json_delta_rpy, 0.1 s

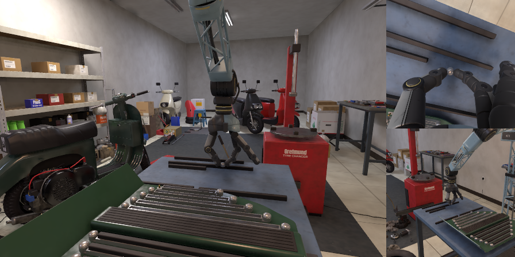R 529 -330 865, 1 0 -100, -99 -12 -1, 13, tips 0 -20 176, 30 114 166, 0 17 178, -30 117 164. Camera 524 501 1142, 14 -97 -18, -99 -13 -2

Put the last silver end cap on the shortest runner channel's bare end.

{"arm": {"position": {"x": 6.5, "y": 7.1, "z": 9.9}, "grip": 0.00}}
